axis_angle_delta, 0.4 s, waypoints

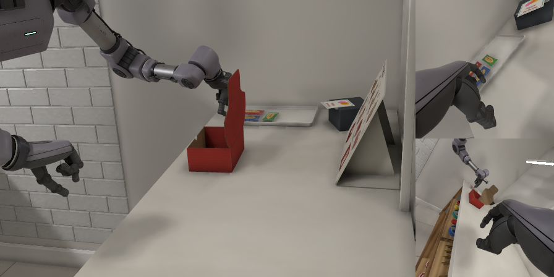R 477 -199 161, 13 37 -92, -2 93 37, 13, tips 15 27 124, 22 66 125, 5 44 74, -11 40 66, -27 38 59. L 354 573 70, 0 0 -100, -1 -100 0, 35, tips 16 -12 113, 24 -80 114, 5 -43 75, -11 -40 66, -27 -38 60. Base. Camera 1304 -819 588, -57 75 -34, 81 58 -8

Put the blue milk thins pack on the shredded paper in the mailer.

right position: 0.0 0.0 0.0; gripper: 1.3; thumb: 0.0 0.0 0.0; index: 0.0 0.0 0.0; middle: 0.0 0.0 0.0; ring: 0.0 0.0 0.0; little: 0.0 0.0 0.0
left position: -2.4 12.6 -1.9; rotation: 0.02 0.00 1.00 20.4; gripper: 3.4; thumb: 0.0 0.0 -0.1; index: 0.1 0.0 0.0; middle: 0.0 0.0 0.0; ring: 0.0 0.1 0.0; little: 0.0 -0.1 0.0
base: 0.0 0.0 0.0
